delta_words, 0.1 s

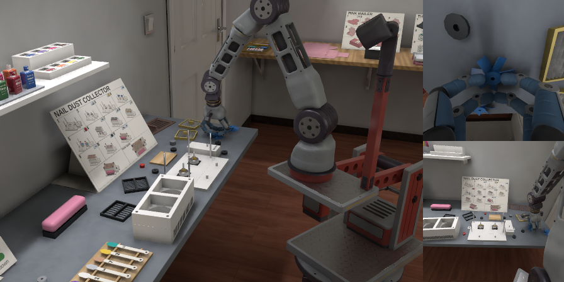R 23 738 1759, 9 97 24, -94 0 35, 22, tips 18 -19 131, 18 19 130, -18 7 130, -18 -5 130. Base. Camera 1530, 0 40 92, 100 0 0

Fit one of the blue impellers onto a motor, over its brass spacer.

R up 3 tipaway 0 close 15t500505499i500493498m500495497r500505497 B500500500
